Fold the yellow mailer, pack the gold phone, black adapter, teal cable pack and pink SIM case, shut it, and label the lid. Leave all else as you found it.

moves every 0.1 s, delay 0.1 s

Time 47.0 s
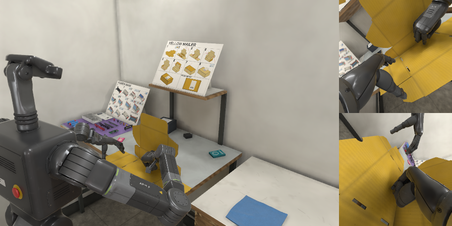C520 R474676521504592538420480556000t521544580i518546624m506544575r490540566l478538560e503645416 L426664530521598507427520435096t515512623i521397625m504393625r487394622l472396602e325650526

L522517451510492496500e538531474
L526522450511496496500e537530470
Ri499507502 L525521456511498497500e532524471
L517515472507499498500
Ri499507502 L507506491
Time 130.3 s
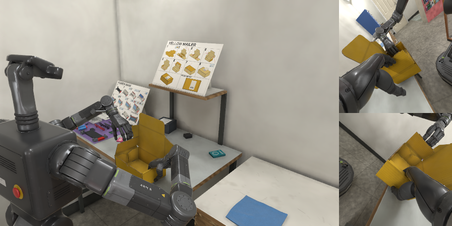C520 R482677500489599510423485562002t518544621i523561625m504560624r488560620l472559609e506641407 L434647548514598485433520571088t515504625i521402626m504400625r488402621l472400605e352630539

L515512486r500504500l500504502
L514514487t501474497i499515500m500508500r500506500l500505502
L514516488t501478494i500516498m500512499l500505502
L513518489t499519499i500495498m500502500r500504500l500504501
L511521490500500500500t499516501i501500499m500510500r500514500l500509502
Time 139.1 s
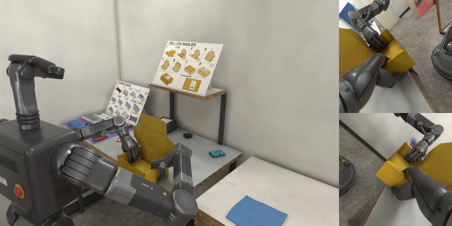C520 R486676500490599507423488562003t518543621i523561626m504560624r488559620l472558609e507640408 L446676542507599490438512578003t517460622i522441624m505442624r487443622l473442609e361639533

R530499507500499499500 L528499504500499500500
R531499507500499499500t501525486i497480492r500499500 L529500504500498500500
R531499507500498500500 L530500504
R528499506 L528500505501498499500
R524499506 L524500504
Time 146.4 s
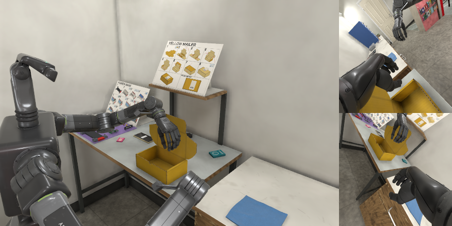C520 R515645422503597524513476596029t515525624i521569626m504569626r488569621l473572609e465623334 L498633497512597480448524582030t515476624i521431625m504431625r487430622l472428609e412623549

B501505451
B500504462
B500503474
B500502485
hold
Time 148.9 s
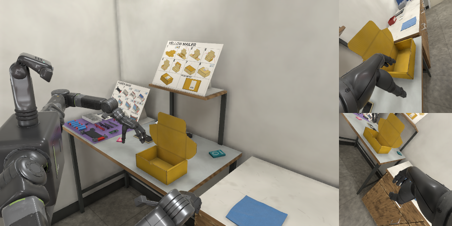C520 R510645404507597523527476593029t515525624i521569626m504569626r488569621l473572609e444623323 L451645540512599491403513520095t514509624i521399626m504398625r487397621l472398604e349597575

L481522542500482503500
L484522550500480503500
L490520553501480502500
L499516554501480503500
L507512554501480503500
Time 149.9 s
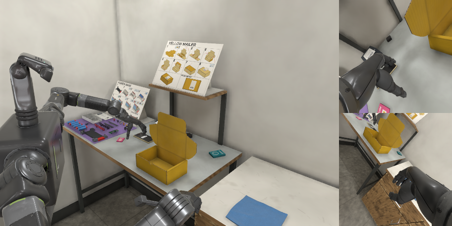C520 R510645404507597523527476593029t515525624i521569626m504569626r488569621l473572609e445623323 L449660591506600498411505455095t515509624i521399626m504398625r487397621l472398604e347595574

L517505557501479503500
L518505557501480503500
L517505552502481503500e539532500
L511504532502488502500
L505500513
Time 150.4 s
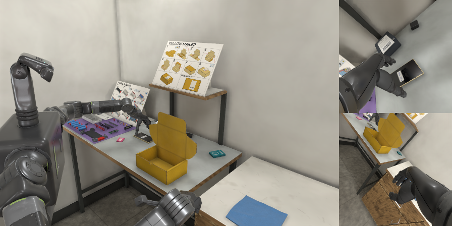C520 R510645404507597523527476593029t515525624i521569626m504569626r488569621l473572609e445623323 L457664619501600500431501428095t515509624i521399626m504398625r487397621l472398604e362613576

L501498501501499500500
hold
hold
L500510500
L501521501500501500500
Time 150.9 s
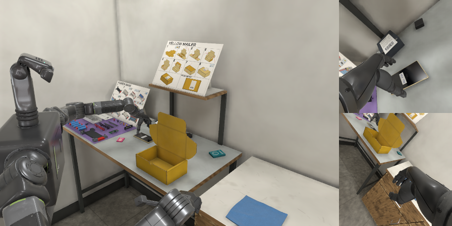C520 R510645404507597523527476593029t515525624i521569626m504569626r488569621l473572609e445623323 L457664620501600501432502426095t515509624i521399626m504398625r487397621l472398604e366615576

L501527502
L501525502500501500500
L500520501
L499515499
L500507499
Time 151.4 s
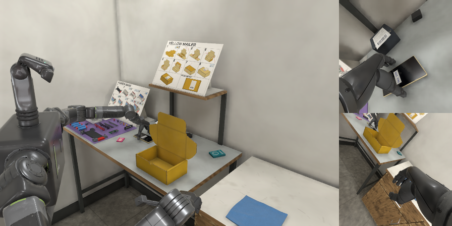C520 R510645404507597523527476593029t515525624i521569626m504569626r488569621l473572609e445623323 L458676621501600501431501427095t515509624i521399626m504398625r487397621l472398604e367619575

hold
L500501499
Lt501500500m500499500
hold
Lt501494501i500502500m500505500r500506500l500502501
Li500502500
Lt500494500i500501499r500506500
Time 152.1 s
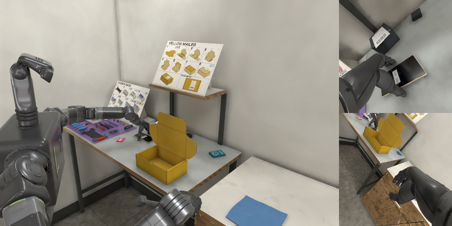C520 R510645404507597523527476593029t515525624i521569626m504569626r488569621l473572609e445623323 L458677621501600501432502427091t515507624i521402627m504399625r487401621l472399604e367620575

Lt500495500m500506500r500506500
Lt500495500i500497498r500506500
Lt500494500i500495498m500505500r500506500l500498499
Lt500493500i500492497m500506500r500506500l500497498
Lr500506500
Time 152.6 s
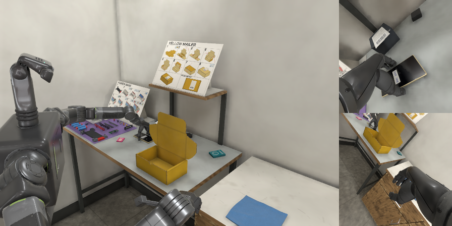C520 R510645404507597523527476593029t515525624i521569626m504569626r488569621l473572609e445623323 L458677621501600501431502427081t515502624i521404627m504407625r487410621l472399604e367620575

Lt500493500m500505500r500506500l500497499
Lt500492500m500505500r500505500
Lt500497501m500505501r500500501
Lm500505501
Lm500505501
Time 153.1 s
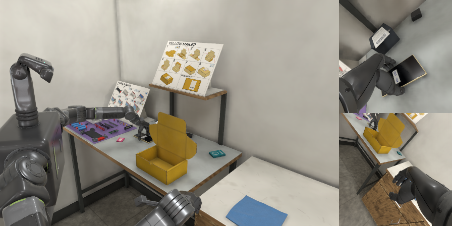C520 R510645404507597523527476593029t515525624i521569626m504569626r488569621l473572609e445623323 L458677621501600501431502427077t515499624i521401626m504413625r487414622l472397603e367620575

L499502499t500491501i500498500m500501500r500496500l500501501
Lt501480500i500504501m500503499
Lt502469498i500510502m500507499
Lt502469497i500511502m500509498r501503500
Lt501474497i500508501m500512498r501503500
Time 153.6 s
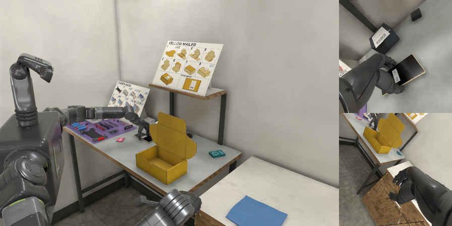C520 R510645404507597523527476593029t515525624i521569626m504569626r488569621l473572609e445623323 L457677621501600501431501427069t516493625i521407628m504410626r487409622l472399604e367619575

Lt500475497i500506501m500517498r500505500
hold
Lt500474497m501517498
L500500500
L500486500
L500471498
L495461486
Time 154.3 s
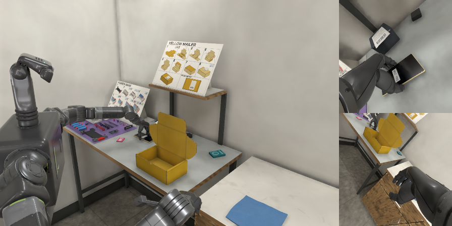C520 R510645404507597523527476593029t515525624i521569626m504569626r488569621l473572609e445623323 L457676621501600501431501427068t516492625i521409628m504410625r487411622l472399604e367619575

L487464470t498474496
L481474455
L480482448500501500500
L481484444
L484483443
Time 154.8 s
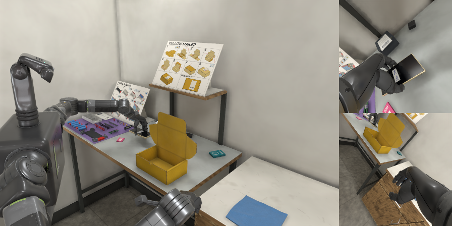C520 R510645404507597523527476593029t515525624i521569626m504569626r488569621l473572609e445623323 L452661606501600502431502427068t516492625i521408628m504410626r487410622l472398604e356607576

L487480442
L491478441
L497479441
L504481442
L513485442499501500500
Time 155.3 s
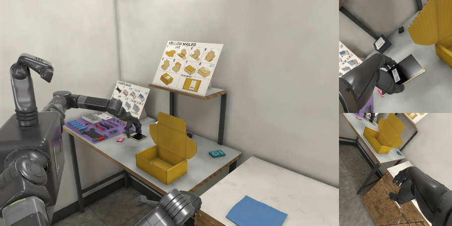C520 R510645404507597523527476593029t515525624i521569626m504569626r488569621l473572609e445623323 L446652577502600502431502428068t516492624i521408628m504410626r487410622l472398604e351600575

L521488444t497474497r501505500e551544500
L529491446e564547495
L534493448e572542489
L536497450e572535482
L538499450e571526477
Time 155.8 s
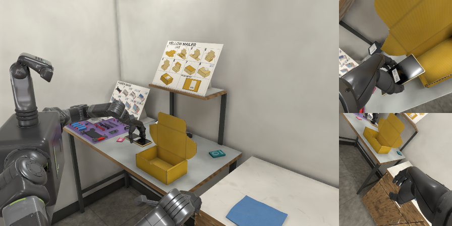C520 R510645404507597523527476593029t515525624i521569626m504569626r488569621l473572609e445623323 L457647550502600501431502428068t515492625i521409628m504410626r487410622l472398604e375620574

L540502453e565511476
L541507456e557500477
L543512460e551497476
L541515466e542501474
L527511479
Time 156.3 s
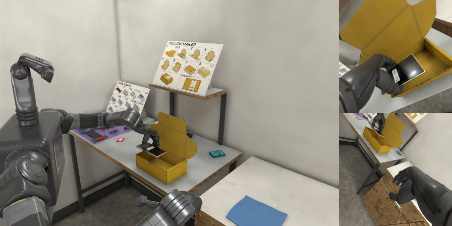C520 R511645404507597523527476593029t515525624i521569626m504569626r488569621l473572609e445623323 L478650527501600501431502428068t515493625i521409628m504410626r487410622l472398604e407626563

hold
L500499501500501499500
hold
hold
L503511505
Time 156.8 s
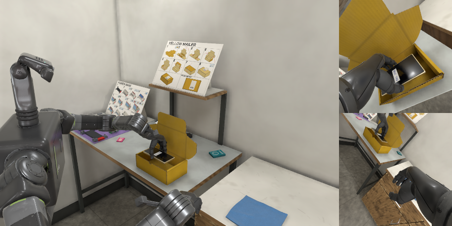C520 R510645404507597523527476593029t515525624i521569626m504569626r488569621l473572609e444623323 L485653521501600501430502429068t514493625i521409628m504410626r487410622l472398604e414627558

L507522509
L508530511
L507531510
L504534506
L501533503
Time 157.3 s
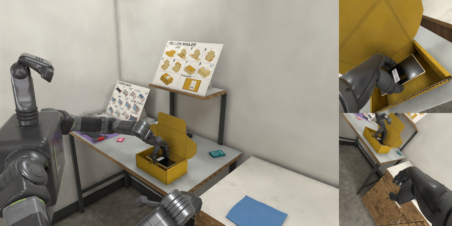C520 R511645404507597523527476593029t515525624i521569626m504569626r488569621l473572609e445623323 L489664525501600501430502429068t514493625i521409628m504410626r487410622l472398604e411631558

L499527501
L499517500
L499508500
Lt499480498i500503500m501513498r500503500
Lt500493500i500501500m500504500r500501500
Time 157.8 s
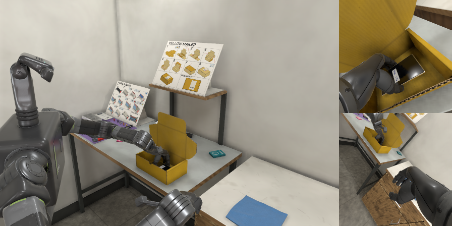C520 R510645404507597523527476593029t515525624i521569626m504569626r488569621l473572609e445623323 L489676526502600501430502429068t514493625i521409628m504410626r487410622l472398604e409636557

Lt500501500i500499500m500499500r500499500
Lt500501500i500499500m500499500r500499500l500499499
Lt500502500i500498500m500499500r500498500
Lt500502500i500498500m500498500r500498500
Lt500504500m500497500r500497500
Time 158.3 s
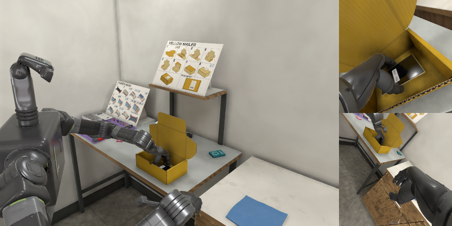C520 R510645404507597523527476593029t515525624i521569626m504569626r488569621l473572609e445623323 L489676526502600501430502429071t514494624i521407628m504408626r487408622l472398603e409636557

Li500499500
Lt501504500m500499500l500501501
Lt501504500l500502501
Li500502500
Li500503501l500502501
Li500503500l500503502
Ll500504502
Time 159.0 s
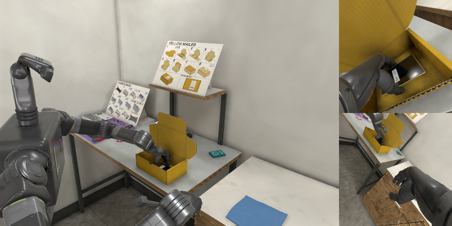C520 R510645404507597523527476593029t515525624i521569626m504569626r488569621l473572609e445623323 L489676526502600501430502429076t514498625i521408628m504406626r487406622l472400604e409636557

L497492500e502494503
L496476499l500503501e505488504
L496461498t500499500i500501501l500502501e507484504
L495456496t500502500i500498500m500499500r500499500
L489459496500502500500t500503500i500495499
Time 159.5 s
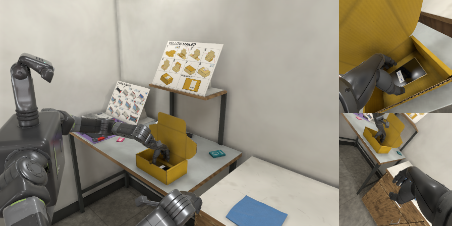C520 R511645404507597523527476593029t515525624i521569626m504569626r488569621l473572609e445623323 L488666525502600501430502429077t515499625i521409628m504405626r487406622l472405607e410632558

L481464499500506501500i500495498r500499500l500499500
L473473506500511501500i500497498
L468482514500516501500i500500499l500499499
L465489520500519500500
L464491522499519500500
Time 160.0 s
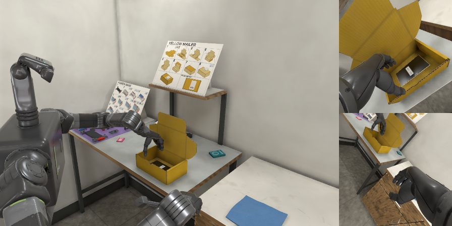C520 R511645404507597523527476593029t515525624i521569626m504569626r488569621l473572609e445623323 L477652527501600501419502442082t515502624i521405626m504405626r487405622l472405607e404626564

L465492522499519501500
L466492521499519501500
L466492521500520501500
L465491521500520500500
L466491520499519500500
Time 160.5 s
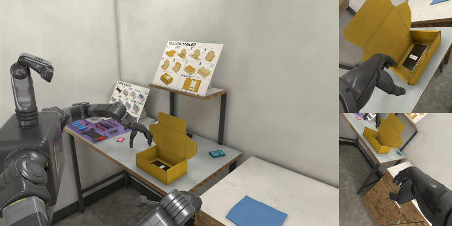C520 R510645404507597523527476593029t515525624i521569626m504569626r488569621l473572609e445623323 L460648538501600501404501473082t515502624i521405626m504405626r487405622l473407608e375615575

L466491521499519500500
L467492520499519501500
L466492521500520501500
L467492521500520500500e454466485
L467492521500519500500e460471483
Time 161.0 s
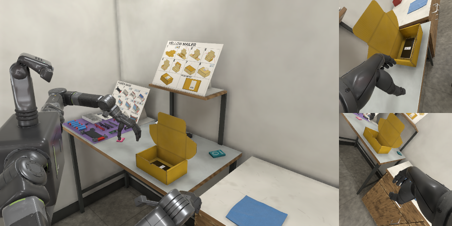C520 R510645404507597523527476593029t515525624i521569626m504569626r488569621l473572609e445623323 L442644548500600500400500507082t515502624i521405626m504405626r487405622l473407608e346596574

L475493516499515500500
L486496509
hold
hold
hold
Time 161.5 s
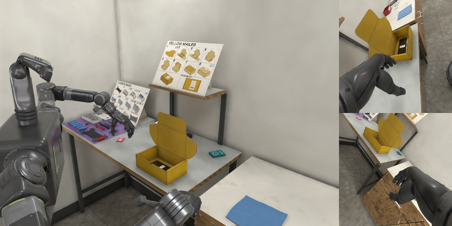C520 R510645404507597523527476593029t515525624i521569626m504569626r488569621l473572609e445623323 L434642553501600500403501523082t515502624i521405626m504405626r487405622l473407608e334587568

L501500500
hold
L501500500
L503501499
hold
L502501500
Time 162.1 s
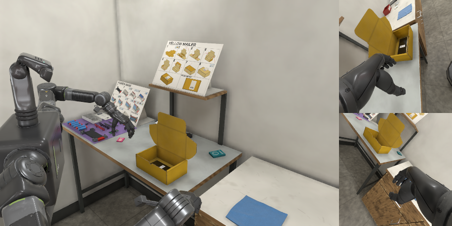C520 R510645404507597523527476593029t515525624i521569626m504569626r488569621l473572609e445623323 L434642553500600500403500523082t515502624i521405626m504405626r487405622l473407608e334587569

L501500500
hold
hold
B501501500
B505505500
B513514499
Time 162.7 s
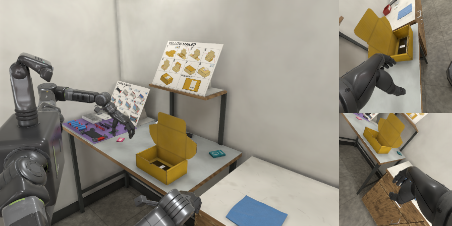C520 R510645404507597523527476593029t515525624i521569626m504569626r488569621l473572609e445623324 L435643553500600500403500523082t515502624i521405626m504405626r487405622l473407608e335588569

B522524499
B530534499
B536540499
B542546498
B544548498
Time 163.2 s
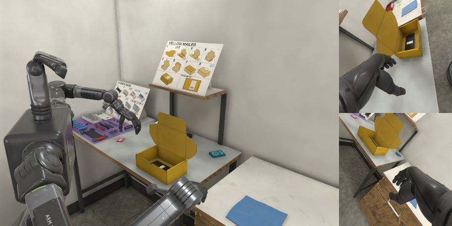C520 R518645420507597523527476593029t515525624i521569626m504569626r488569621l473572609e453623340 L443643569500600500403500524082t515502624i521405626m504405626r487405622l473407608e344588586

B542546499
B539543499
B534538499
B528531499
B520522499
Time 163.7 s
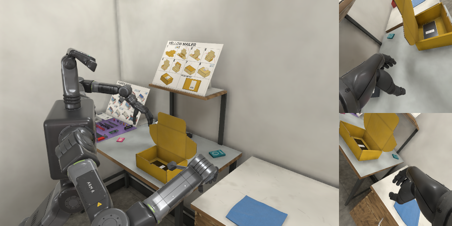C520 R532645448507597523528476593029t515525624i521569626m504569626r488569621l473572609e466623368 L458643598500600499403500524082t515502624i521405626m504405626r487405622l473407608e358588614

B510511499
hold
hold
hold
hold
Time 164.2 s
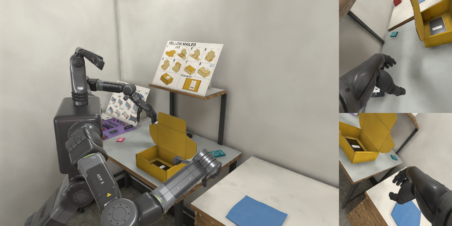C520 R535645454507597523528476593029t515525624i521569626m504569626r488569621l473572609e468623374 L461642604500600500403500524082t515502624i521405626m504405626r487405622l473407608e362588622

hold
hold
hold
hold
L502500498501501500500i500498500l499499500
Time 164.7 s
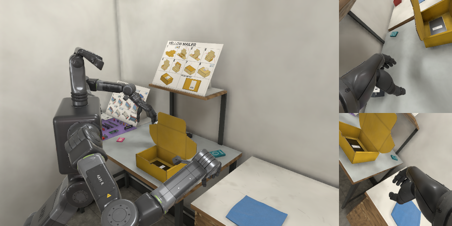C520 R535645455507597523528476593029t515525624i521569626m504569626r488569621l473572609e469623375 L462643605500600500403500524082t515502624i521405626m504405626r487405622l473407608e362588622

L510508494503507498500t500495500i500504500m500505500r500505500l500503501
L520517490505513495500i500508500
L526522487506517494500r500505500l500502501
L527522487507518494500t500496500i500502500m500504500r500504500
L527522487507518494500t500499500i500498500m500500499
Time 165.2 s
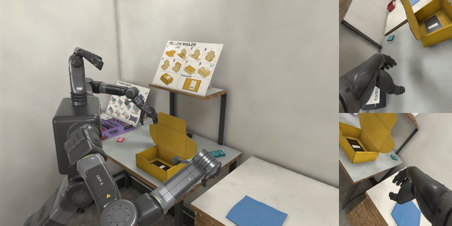C520 R535645455507597523528476593029t515525624i521569626m504569626r488569621l473572609e469623375 L468648601506600505408503539072t515497625i521411626m504409626r487409622l473410609e368593625

L526522488507517494500t500492501i500502500m500502500
L528521490507517493500t500499500i500500499
L530520493507517493500t500501499i500498499m500501500
L531518498507516494500t500492499i500503500m500503499
L532515503506515495500t500500499i500502500m500501500
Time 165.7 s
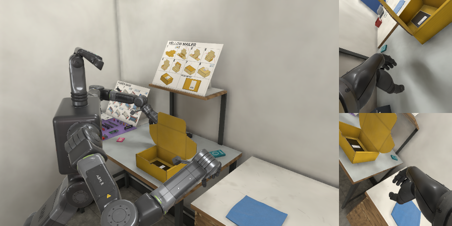C520 R535645454507597523528476593029t515525624i521569626m504569626r488569621l473572609e469623375 L483659597519597514424506565067t515494625i521411625m504412625r487412622l472410609e383605628

L533512508505514495500t500501500
L534509512505512496500
L533506516504510496500
L532503519504508497500
L530501521503507497500
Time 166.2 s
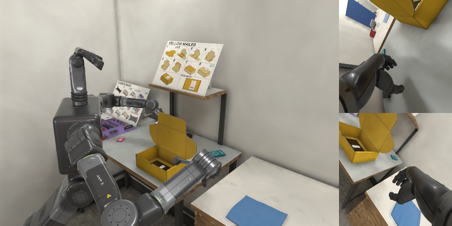C520 R535645455507597523528476593029t515525624i521569626m504569626r488569621l473572609e469623375 L500666601530594516442504581065t515493624i521413625m504413625r487412622l472410609e399616627

L530500522503506497500
L529500523503506497500e529505494
L529499523503506498500e531504492
L530499523503506498500
L530500523503505498500
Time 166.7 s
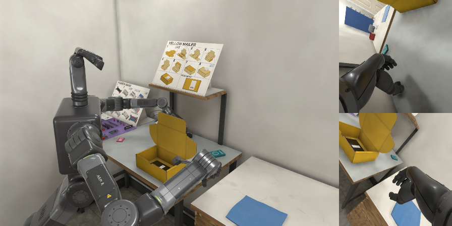C520 R536645455507597523528476593029t515525624i521569626m504569626r488569621l473572609e469623375 L516666613535592517452502588065t515493624i521413625m504413625r487412622l472410609e413621624

L530500523503505497500
L528500521503505497500
L518499513502504498500
L506499505
hold
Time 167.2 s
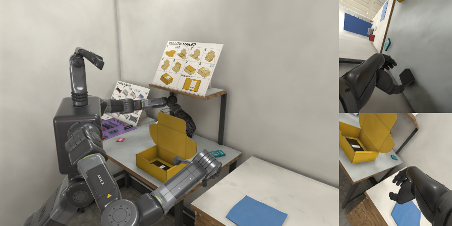C520 R536645455507597523528476593029t515525624i521569626m504569626r488569621l473572609e469623375 L530667623540590517460500592065t515493624i521413625m504413625r487412622l472410609e430623617

hold
hold
hold
hold
L498498500
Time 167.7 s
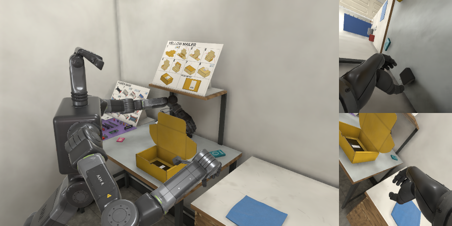C520 R536645455507597523528476593029t515525624i521569626m504569626r488569621l473572609e469623375 L530667623540590517460500592065t515493624i521413625m504413625r487412622l472410609e430622617

hold
hold
hold
L497506501
L496513502
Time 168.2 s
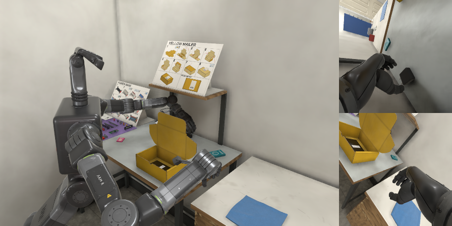C520 R536645455507597523528476593029t515525624i521569626m504569626r488569621l473572609e469623375 L529667623540590518460500592065t515493624i521413625m504413625r487412622l472410609e430622618

L496516502
L498513501
L499511500
L499510500
L499506500
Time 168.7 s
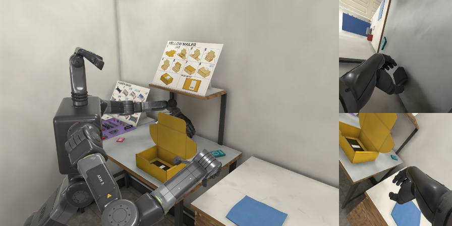C520 R536645455507597523528476593029t515525624i521569626m504569626r488569621l473572609e469623375 L529674624540590517460500592065t515493624i521413625m504413625r487412622l472410609e430625617

L499502500
hold
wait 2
Lt500494500i500505500m500505500r500505500l500504500
hold
Li500505500m500505500r500505500l500504500
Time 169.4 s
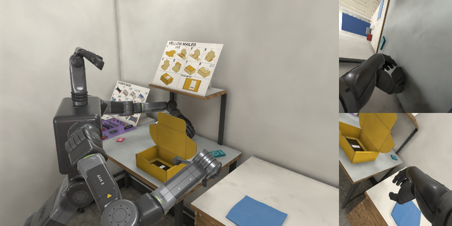C520 R536645455507597523528476593029t515525624i521569626m504569626r488569621l473572609e469623375 L529675624540590517460500592060t515491624i521416625m504415625r487415622l473413609e430626616

Lt500496500i500505500m500505500r500505500l500505500
Lt500496500i500505500m500505500r500505500l500505500
Lt500496500i500505500m500505500r500505500l500505500
Lt500496500i500505500m500505500r500505500l500505500
Lt500496500i500505500m500505500r500505500l500505500
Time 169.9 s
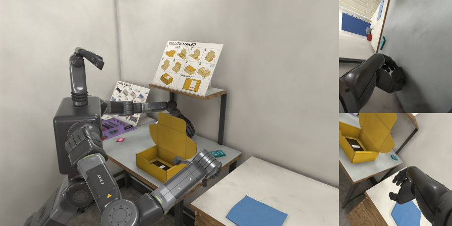C520 R536645455507597523528476593029t515525624i521569626m504569626r488569621l473572609e469623375 L529675624540590517460500592046t515484624i521423625m504423625r487423622l472420609e430626616

Lt500496500i500505500m500505500r500505500l500505500
Lt500501500i500502500m500506500r500505500l500505500
Lt500496500m500501500r500505500l500505500
Lt501488498i500504499m500501499
Lt501481496i500508498m500502498
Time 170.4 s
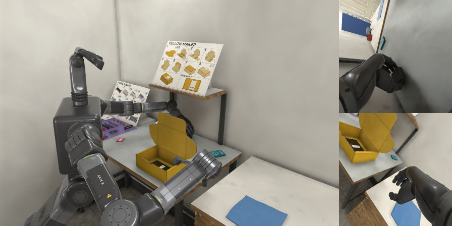C520 R536645455507597523528476593029t515525624i521569626m504569626r488569621l473572609e469623375 L529675624540590517460500592041t515484624i521427625m504427626r487430622l472429609e430626616

Lm500504498
Lt501483497i500511498m500507498r500503499l500502500
Lt501484497
hold
hold
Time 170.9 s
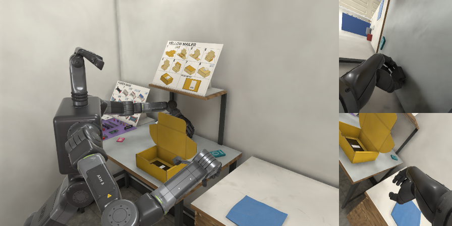C520 R536645455507597523528476593029t515525624i521569626m504569626r488569621l473572609e469623375 L529675624540590517460500592039t516481624i521427625m504427625r487431622l472431609e430626616

L499486500
L498474498
L489474491499499500500e485489512
L479486482499497501500
L473497477498496502500
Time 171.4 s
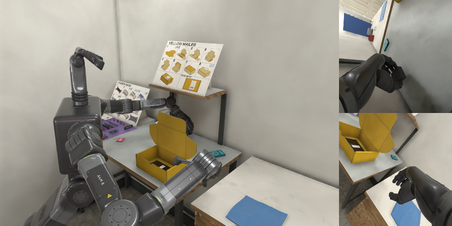C520 R536645455507597523528476593029t515525624i521569626m504569626r488569621l473572609e469623375 L526668622540590517459500591039t516481624i521427625m504427625r487432622l472431609e427623619

L472501476498496502500t499483497
L472502477497495502500
L471500478497494502500
L469497481497493503500
L468494484496491503500
